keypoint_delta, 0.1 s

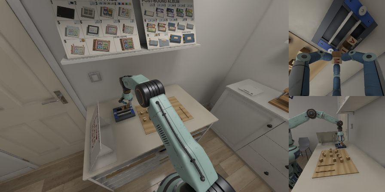R -144 628 615, -3 100 6, -50 -6 87, 25, tips 0 -21 132, 17 10 132, -18 10 133. Base. Camera 722, 0 65 76, 100 0 0

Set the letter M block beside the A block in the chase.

R448503490477500516515501498t500506496i491495494m509494494 B500500500
